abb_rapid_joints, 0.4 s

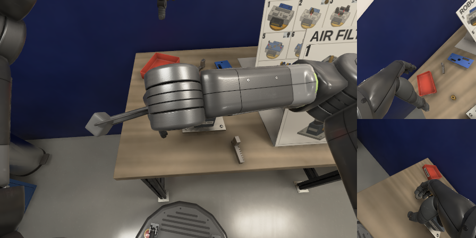R joints 100 6 -78 120 59 -95 80, 365 106 908, 0 0 -100, 87 50 0, 53, tips 15 13 124, 21 81 125, 4 81 125, -12 81 122, -28 83 109. L joints 120 26 -72 81 73 -97 51, 595 114 1101, 0 0 -100, -100 0 0, 96, tips 15 12 123, 21 -106 124, 4 -106 125, -13 -107 122, -28 -104 102. Torso joints 174. Base. Head 9 45. Camera 160 14 1243, 56 11 -82, 15 -99 -3
T_ROB_R: MoveAbsJ [100.1,5.9,-78.0,120.4,59.1,-95.3,80.2], vmax, fine, tool0;
T_ROB_R: g_MoveTo 53.4;
T_ROB_R: Set_thumb [15.1,12.7,124.3];
T_ROB_R: Set_index [21.0,81.1,125.4];
T_ROB_R: Set_middle [4.1,81.1,125.4];
T_ROB_R: Set_ring [-12.4,81.5,121.7];
T_ROB_R: Set_little [-27.6,83.1,109.0];
T_ROB_L: MoveAbsJ [119.7,26.3,-72.3,80.9,72.9,-96.8,51.2], vmax, fine, tool0;
T_ROB_L: g_MoveTo 96.0;
T_ROB_L: Set_thumb [15.1,12.0,123.1];
T_ROB_L: Set_index [21.1,-105.7,124.2];
T_ROB_L: Set_middle [4.0,-106.2,125.3];
T_ROB_L: Set_ring [-12.5,-106.9,121.5];
T_ROB_L: Set_little [-28.1,-104.4,102.2];
Set_torso [174.2];
Set_base [0.0,0.0,0.0];
Set_head [8.9,45.3];

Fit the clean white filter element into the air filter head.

T_ROB_R: MoveAbsJ [99.9,5.7,-79.0,109.7,56.4,-95.8,80.4], vmax, fine, tool0;
T_ROB_R: g_MoveTo 53.7;
T_ROB_R: Set_thumb [14.6,12.3,124.1];
T_ROB_R: Set_index [20.9,81.0,124.6];
T_ROB_R: Set_ring [-12.5,81.6,121.7];
T_ROB_R: Set_little [-27.5,83.5,109.3];
Set_base [0.1,0.0,0.0];
